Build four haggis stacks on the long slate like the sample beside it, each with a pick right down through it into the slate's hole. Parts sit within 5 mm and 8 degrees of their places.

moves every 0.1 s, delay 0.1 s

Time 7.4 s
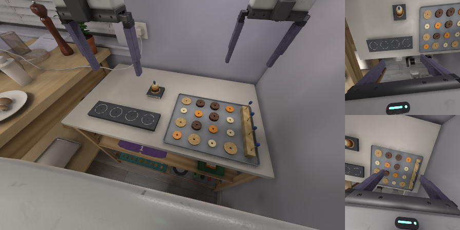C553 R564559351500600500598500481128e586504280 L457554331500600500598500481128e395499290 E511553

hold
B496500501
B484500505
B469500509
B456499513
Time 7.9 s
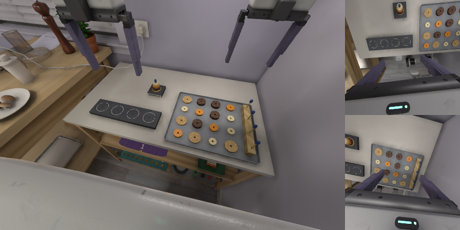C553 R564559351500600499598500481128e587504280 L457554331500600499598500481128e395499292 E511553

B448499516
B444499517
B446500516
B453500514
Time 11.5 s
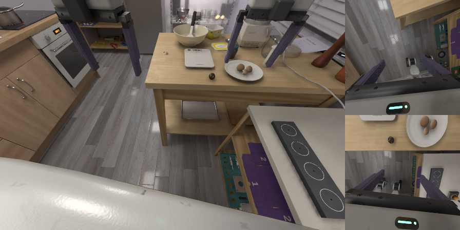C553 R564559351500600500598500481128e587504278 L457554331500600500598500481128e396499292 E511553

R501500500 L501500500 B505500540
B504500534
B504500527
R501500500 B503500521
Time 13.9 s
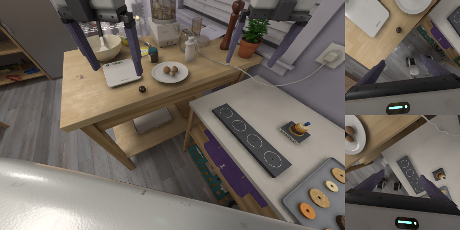C553 R565559350500600500598500481128e585504281 L458554331500600499598500481128e393499287 E511553

B515499445
L499500500 B513499453
R499500500 B511499462
B508500471
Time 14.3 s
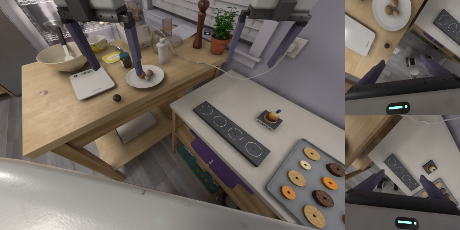C553 R565559350500600500598500481128e586504280 L457554331500600500598500481128e394499288 E511553

B505500480
R498500500 L499500499 B502500490
L499500499
hold
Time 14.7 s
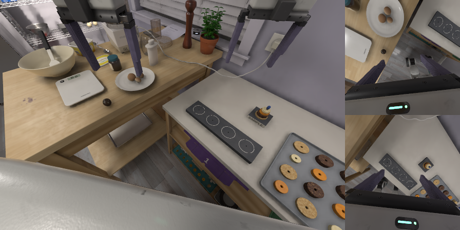C553 R564559351500600500598500481128e587504280 L457554331500600500598500481128e395499291 E511553

hold
hold
hold
E491500
E467500
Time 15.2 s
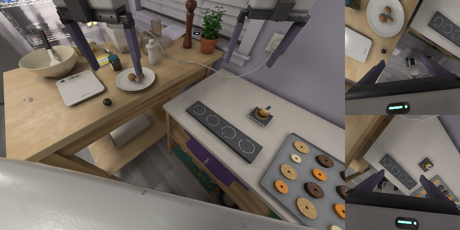C553 R564559351500600500598500481128e587504280 L457554331500600500598500481128e395499290 E511553

E434500
E402500
E378500
E368500
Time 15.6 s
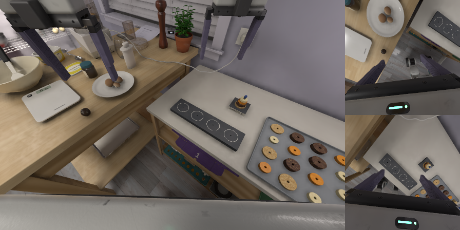C553 R535559362500600500600500504128e573504299 L435554318500600500600500504128e384499265 E498553

E373500
E392500
E424500
hold
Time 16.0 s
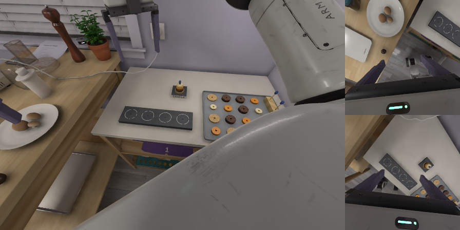C553 R461559362500600500583500556128e527504328 L399554272500600500583500556128e384499199 E466553

hold
hold
hold
hold
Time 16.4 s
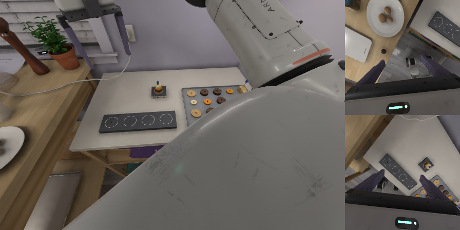C553 R443559355500600500574500568128e513504330 L395554257500600500574500568128e390499183 E458553

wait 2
R508506499500504500460
R518512499500508500460
R528518499500512500460
R535523497500515500500
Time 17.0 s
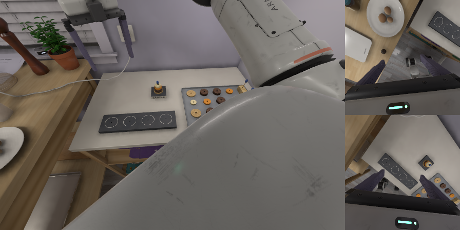C553 R446561355500600500578500563128e518504333 L395554257500600500574500568128e390499183 E458553

R540527496499517500460
R542529497499518500468e546505511
R543529497499518500500e544505508
R543528496499518500500
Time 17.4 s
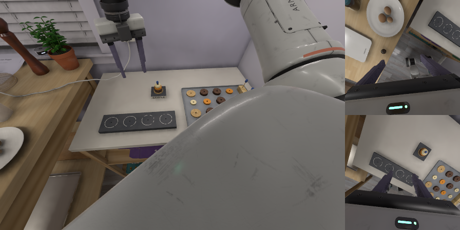C553 R463573354500600500591500541066e538506340 L395554257500600500574500568128e390499183 E458553

R543529497500518499500
R543529497500519499500
R542528497499519500500
R542528497499518500500
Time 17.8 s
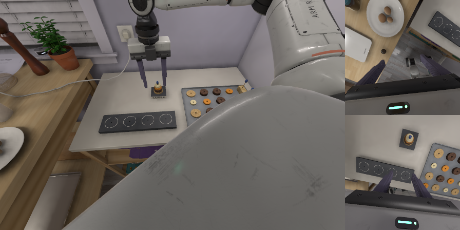C553 R483586352500600501599500513066e557511342 L395554257500600500574500568128e390499183 E458553

R543529497500518499500
R542529496500518499500
R542528497499518500500
R542529497499519500500e540530486
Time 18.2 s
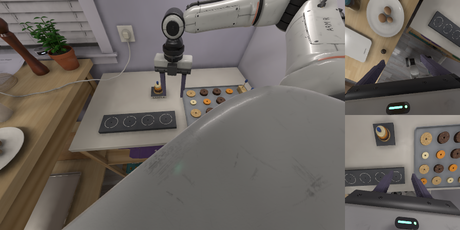C553 R501599351500600500599500485066e575519339 L395554257500600500574500568128e390499183 E458553

R542530497500519499500e537532484
R541530497500518499500e535524480
R536527498500516500500
R528524498500513500500
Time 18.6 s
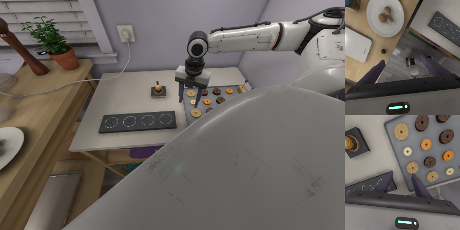C553 R520612350500600500590500457066e592532332 L395554257500600500574500568128e390499183 E458553

R520519498500510499500
R512514500500507499500
R505508500
hold
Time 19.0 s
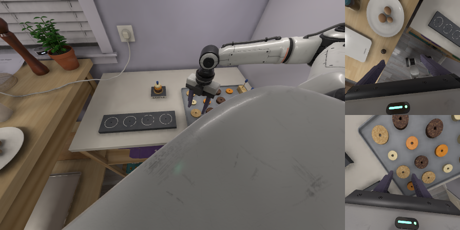C553 R529621349500600500582500443066e599536327 L395554257500600500574500568128e390499183 E458553

hold
hold
hold
R500506500
R500512500
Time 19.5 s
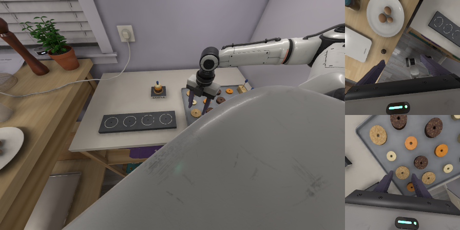C553 R530622349500600500582500443066e599536326 L395554257500600500574500568128e390499183 E458553

R500514500
R500513500
R500510500
R500507500
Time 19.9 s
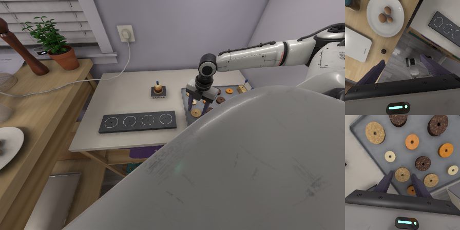C553 R530628349500600500582500443066e598536328 L395554257500600500574500568128e390499183 E458553

hold
hold
R500500500500500500486
hold
hold
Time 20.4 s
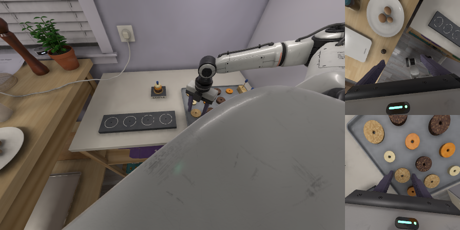C553 R530629349500600500582500443066e597536328 L395554257500600500574500568128e390499183 E458553

hold
hold
hold
R500489500
R497478499
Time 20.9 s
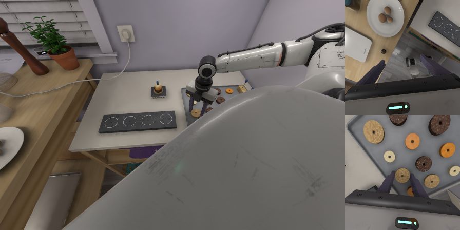C553 R530629349500600500582500443054e597536328 L395554257500600500574500568128e390499183 E458553

R482475497
R465477495
R452484493
R447493491
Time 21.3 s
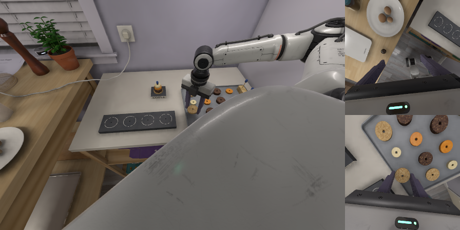C553 R522619348500600500582500443054e593533331 L395554257500600500574500568128e390499183 E458553

R446498491
R446499492
R445499492
R445499491
